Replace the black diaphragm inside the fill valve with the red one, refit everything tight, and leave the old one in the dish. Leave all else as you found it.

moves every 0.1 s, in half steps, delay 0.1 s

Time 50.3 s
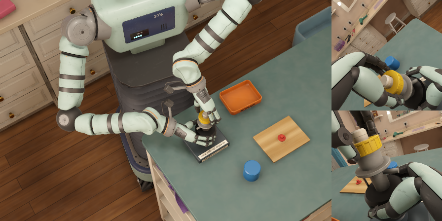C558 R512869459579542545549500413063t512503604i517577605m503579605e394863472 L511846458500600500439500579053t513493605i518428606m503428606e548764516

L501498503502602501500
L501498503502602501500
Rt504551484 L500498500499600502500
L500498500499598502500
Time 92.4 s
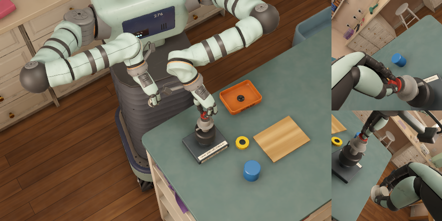C558 R469835470500600500550500413013t513526604i519553605m504551605e389784460 L511841458500600500420500560005t513472604i519454606m503454605e557787508

hold
hold
L503498503m500501499
hold
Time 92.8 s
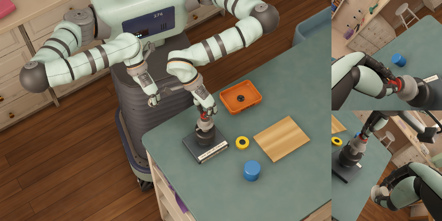C558 R469835470500600500550500413013t513526604i519553605m504551605e389784460 L511841458500600500420500560005t513472605i518454606m503454605e557787508

L500496504
Li499506498
hold
L500502500
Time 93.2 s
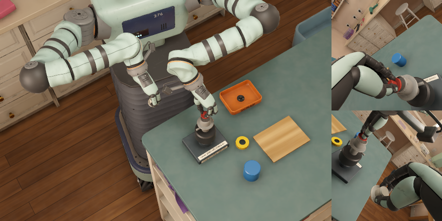C558 R469835470500600500550500413013t513526604i519553605m504551605e389784460 L511841459500600500420500560005t513472605i518454606m503454605e557787508

L499508497
L499512497
L498512499
L499508502
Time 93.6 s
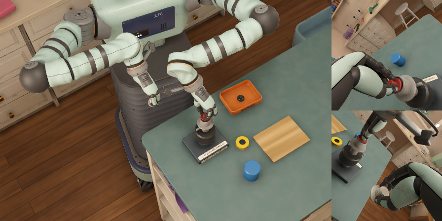C558 R469835470500600500550500413013t513526604i519553605m504551605e389784460 L511842458500600500420500560005t513472605i518454606m503454605e557788507

hold
Lt502494498i499507497
Lt502493498i499508497
hold
L501498503
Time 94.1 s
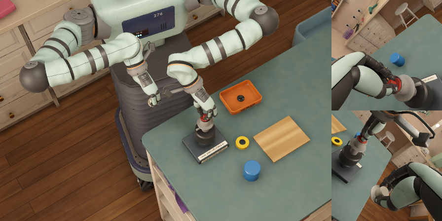C558 R469835470500600500550500413013t513526604i519553605m504551605e389785460 L511843458500600500420500560005t513472605i518454606m503454605e557789507

L501490503
L499490502t501493498
L500496500t501495499i499506498m500500501
L502502501
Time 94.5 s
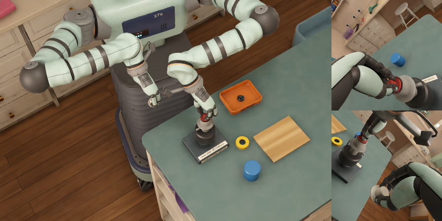C558 R469836470500600500550500413013t513526604i519553605m504551605e389785460 L511843458500600500420500560005t513472605i518454606m503454605e557788507

L501506503
hold
hold
Lt501493498
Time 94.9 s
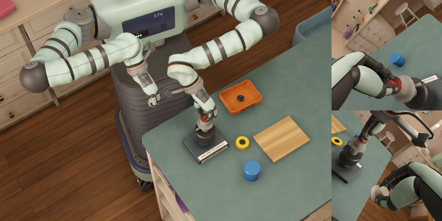C558 R469835470500600500550500413013t513526604i519553605m504551605e389784460 L511844457500600500420500560006t513472605i517454606m503454606e557789507

L499498502t501494498m500500499
hold
Lt501497499i500503499
Lt500500501i501500500m500500501
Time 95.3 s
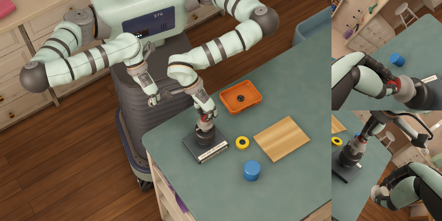C558 R469835470500600500550500413013t513526604i519553605m504551605e389784460 L511844457500600500420500560006t513472605i517454606m503454605e557789507

Lt500501500i500499500m500499501
Lt500502500i500498500m500498501
Lt500502500i499497500m500497500
Lt500503500i499497500m500497500
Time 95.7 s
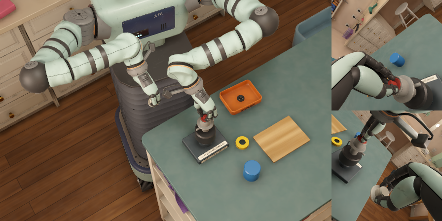C558 R469835470500600500550500413013t513526604i519553605m504551605e389784460 L511844457500600500420500560008t512474605i518453606m503453606e557789507

Lt500507500i500490500m500491500
Lt501508499i500489499m500489499
Lt501505499m500491499
hold
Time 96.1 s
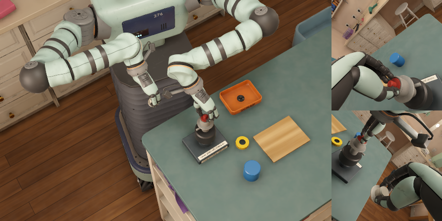C558 R469835470500600500550500413013t513526604i519553605m504551605e389784460 L511844457500600500420500560022t512479605i517445606m503445606e557789507

hold
hold
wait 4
L500488504
L501470503
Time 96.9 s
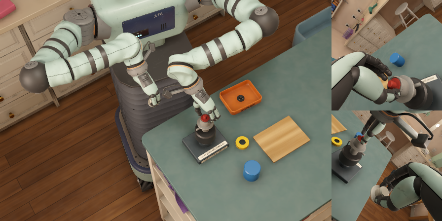C558 R469835470500600500550500413013t513526604i519553605m504551605e389784460 L511844457500600500420500560029t513482604i517440605m503440605e557789507

R508496501 L521460502500506500500t500506500i500493500m500494500
R523496497 L556462502500518500500t500512500i500488500m500488500
R548496490 L582480503500528500500t500514500i500486500m500486500e580548548
R575496483 L593504501500534500500e587576555
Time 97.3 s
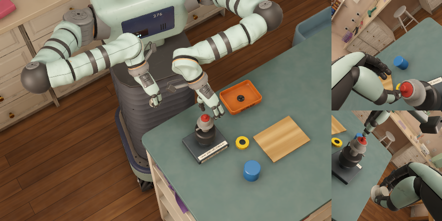C558 R471835469500600500550500413013t513526604i519553605m504551605e392784459 L516837457500600500424500565039t513486604i517435605m503435605e563787512

R590496478 L587532501500536500500
R595496478 L569556502500536500500
R591496476 L551574503500536500500
R588494477 L536588503498536499500
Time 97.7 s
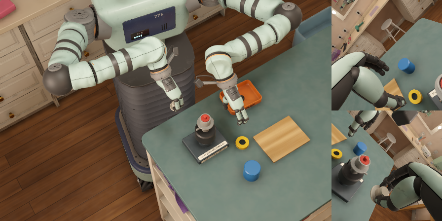C558 R490835464499600500549501413013t513526604i519553605m504551605e409785457 L535844457500600501444499583058t513496604i517425605m503425605e579804524

R579496480 L528594501498536499500
R566502483e559520504 L527596503500534500500e510542526
R547508488 L525590502500532500500e512558538
R520514494 L520574500497528501500
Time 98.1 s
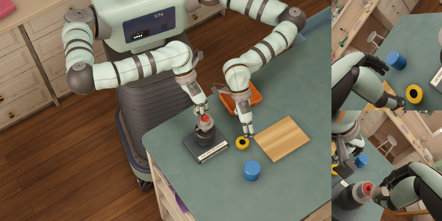C558 R508835459499600500550501413013t513526604i519553605m504551605e424787458 L543865457500600501468499595058t513496604i517425605m503425605e586819534

R504512500 L510556502498520499500
R497506501 L503538503500514500500
L499520502500508500500
L497506501
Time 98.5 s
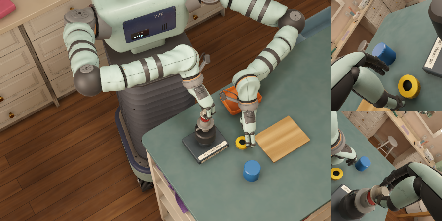C558 R511838458500600500550500413013t513526604i519553605m504551605e427789458 L546879457500600500485500599058t513496604i517425605m503425605e587829540

hold
hold
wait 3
L496496500
hold
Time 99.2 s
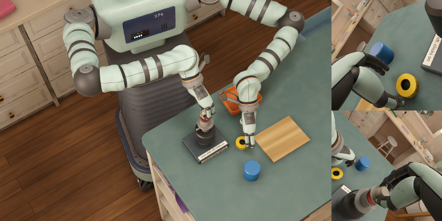C558 R511838458500600500550500413013t513526604i519553605m504551605e427789458 L546880457500600500485500599058t513496604i517425605m503425605e587830540

hold
L497496501
hold
R497500503
R495508502 L497496501
R496512500
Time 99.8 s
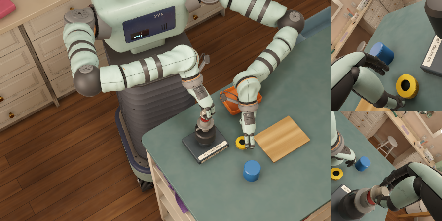C558 R511838458500600500550500413013t513526604i519553605m504551605e427789458 L546880457500600500485500599058t513496604i517425605m503425605e587830540

R496514500
R496514500
R497512501
R497508503
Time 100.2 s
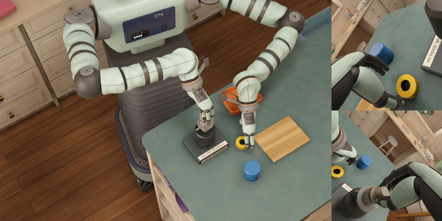C558 R511842458500600500550500413013t513526604i519553605m504551605e427791458 L546880457500600500485500599058t513496604i517425605m503425605e587830540

hold
R497498501
hold
hold
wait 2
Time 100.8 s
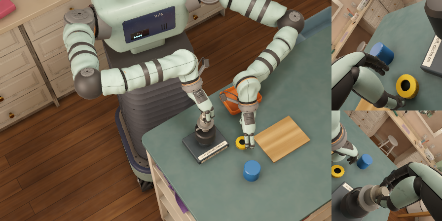C558 R511843458500600500550500413013t513526604i519553605m504551605e427791458 L546880457500600500485500599058t513496604i517425605m503425605e587830540

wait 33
Rt502511497i498492498m500495498
hold
hold
L492508503
L486522503
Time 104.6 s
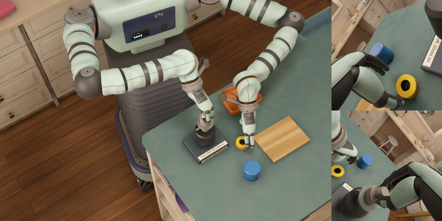C558 R511843458500600500550500413014t514526604i517553605m503550605e427791458 L546880457500600500485500599058t513496604i517425605m503425605e587830540

L486532503
L488534502t500495500i500504500m500503500
Rt500512497 L493528501t500493500i500506500m500505500
L495520502
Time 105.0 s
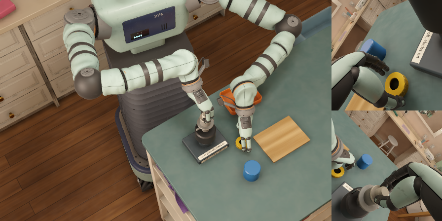C558 R511843458500600500550500413013t514525604i517553605m503550605e427791458 L544887457500600500485500599057t513496604i517426605m503426605e585834539

Lt500494500i500505500m500505500
L497500501t500495500i500505500m500505500
Li500505500m500505500
Lt500501500i501500500m500505500
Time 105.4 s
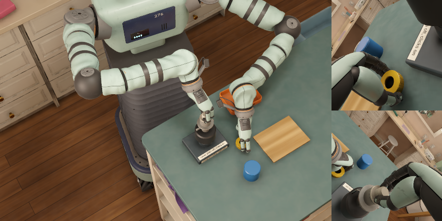C558 R511843458500600500550500413014t514525605i517553605m503550605e427791458 L543890457500600500485500599044t513488604i517432605m503432605e585836539

Lt500499500i501500500m501500500
Rt499512496 Lt500494500i500503500m500501500
Rt499509497i500494498m500497498 Lt500487499i500507500m500502500
Rt500503499i500498499m500499499 Lt501485498i499509499m500504499
Rt501499500i500501500m500501500
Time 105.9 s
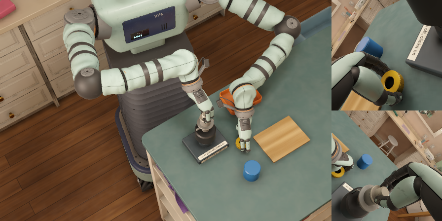C558 R511843458500600500550500413014t513525604i517553605m503550605e427791458 L543890457500600500485500599041t513487604i518434605m503433605e585836539

Rt501499500m500501500 Lt501486498i499510499m500506499
Rt501498500i500502500m500502500
Rt500498500i500503500m500503500
Rt500494500i500506500m500508500
Rt499490500i500511500m500512500
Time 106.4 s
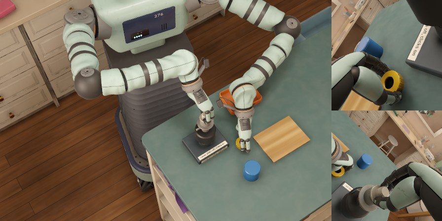C558 R511843458500600500550500413018t514523604i517555605m503552605e427792458 L543890457500600500485500599040t513487604i517434606m503434605e585836539

Ri500508500
Rt499495500
hold
Ri501500500
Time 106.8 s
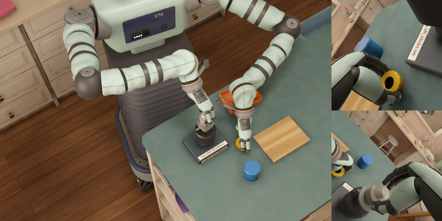C558 R511843458500600500550500413038t513514605i517565605m503564605e427792458 L543890457500600500485500599040t513487604i517434606m503434605e585836539

hold
hold
L499494502
L499480502
R497494501 L497462501
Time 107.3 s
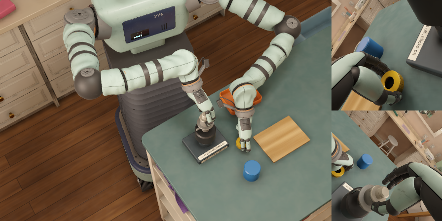C558 R511843458500600500550500413039t513514605i518565605m503565605e427792458 L543889457500600500485500599040t513487604i517434606m503434605e585836539

R497478503 L491442500500488500500
R495462502501500498500t500497500i500503500m500503500 L487426501500476500500
R486464498507500488500t500492500i500508500m500509500 L484424502500468500500
R476478496514500478500t500486500i500514500m500514500e443532480 L484426502500466500500
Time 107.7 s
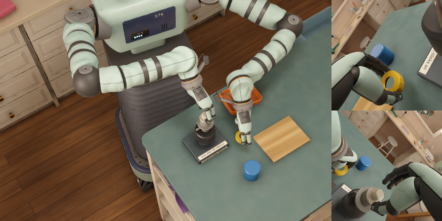C558 R511838458502600501550500413041t513513605i518566605m503566605e426789458 L542876457500600500474500596040t513487604i517434606m503434605e585830537

R470502494517500470500t500483500i500517500m500517500 L482426501501466498500
R469518491519500467500t500482498i500515499m500517500 L482428501501466498500
R468526493519500467500t500488498i500511498 L482428501500464500500
R469526495519500467500i500506499 L484426502500464500500
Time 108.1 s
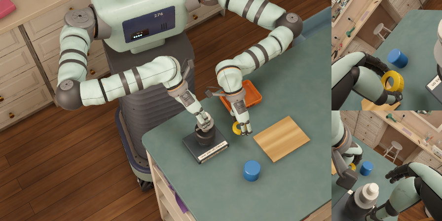C558 R505840457524596514550500413079t513494604i518585605m503586605e412799454 L539861457500600500449500586040t513487604i517434606m503434605e583821530

R471526496519500467500 L484426502501466498500
R472526494519500467500t500499500 L484428502500466500500
R470526494519500467500 L481432503500464500500
R470528494519500467500 L477436503502464501500
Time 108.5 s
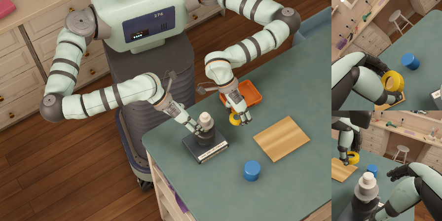C558 R500846456547584527550500413081t513489603i518590604m503589605e396816454 L535845457500600499428500569040t513487604i517434606m503434605e578807522

R472528494519500467500 L469446502502464501500
R472528494519500467500 L460460502500466500500
R471528496519500467500 L449472502500466500500e428418469
R473528497518500469500 L439482504500466500500e413408473
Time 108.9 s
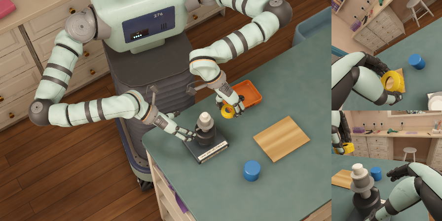C558 R494852454566565538550500413081t513489603i518589604m503589605e381831460 L528835457500600500412500548040t513487604i517434606m503434605e568790515

R477524497516500472500 L435488504500466500500e394400482
R483518499514500478500 L435494504500466500500e380404489
R487514501510500482500 L450502504500470500500e393432495
R493508501505500489500 L469508502500478500500e418460497
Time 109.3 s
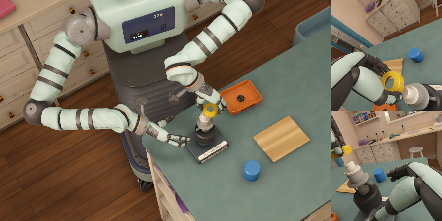C558 R490856453577546544550500413081t513489603i518589604m503589605e373842467 L514834457500600500403500523040t513487604i517434606m503434605e545768512

R500502500502500494500 L486512503500484500500e447482497
R504498502 L499510502500490500500e473494497
L503506503499496502500
hold
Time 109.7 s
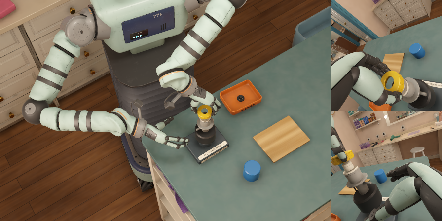C558 R489857453579542545550500413081t513489603i518589604m503589605e371844469 L511837457500600500401500512040t513487604i517434606m503434605e532762511

hold
hold
hold
hold
R505498504 L506498502
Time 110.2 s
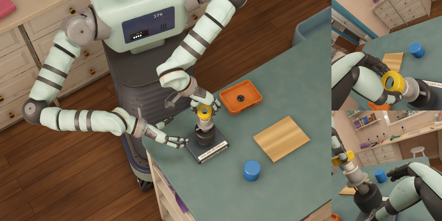C558 R489857453579542545550500413081t513489603i518589604m503589605e371844469 L510837458500600500401500512040t513487604i517434606m503434605e532762511

R507498505
L503498503
hold
hold
